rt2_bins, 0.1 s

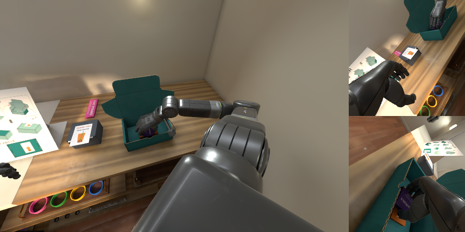R 369 -311 839, 24 -17 -96, 61 80 1, 49, tips 16 14 125, 21 78 125, 4 78 125, -12 73 122, -28 90 109. L 503 134 953, 6 -12 -99, -43 89 -14, 52, tips 15 -13 124, 21 -80 126, 4 -80 125, -12 -80 122, -27 -83 109. Base. Head -56 46. Camera 60 -67 1371, 36 -58 -73, -82 -56 4

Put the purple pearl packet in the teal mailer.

0 128 128 128 128 128 128 158 128 124 128 128 130 128 128 130 128 128 129 128 128 128 128 128 128 128 128 128 128 115 128 128 128 128 128 128 128 128 128 128 128 128 128 128 128 128 128 128 128 128
